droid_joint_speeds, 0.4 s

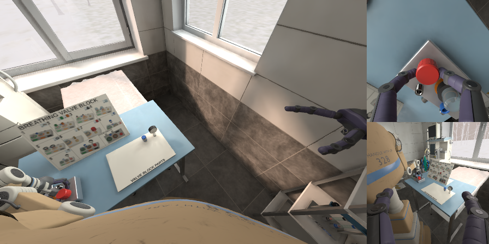R joints 20 78 -8 100 -70 66 132, 301 -304 470, -1 98 -19, 99 -2 -12, 126, tips 0 -74 146, 0 74 147. L joints 6 2 77 98 -25 -102 -59, 140 568 82, 0 0 -100, -99 11 0, 34, tips 0 26 146, 0 -25 146. Torso joints 755. Base. Camera 88 4 729, 62 4 -78, 7 -100 0

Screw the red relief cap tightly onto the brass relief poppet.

[0.00, 0.00, 0.00, 0.00, 0.00, 0.00, 0.00, 0.00, 0.000, 0.000, 0.000, 0.000, 0.000, 0.000, 0.16, 0.05, 0.30, -0.09, -0.78, -0.05, -1.66, 0.84, 0.000, 0.000, 0.000, 0.000, 0.000, 0.000, 0.000, 0.000, 0.000, 0.000]
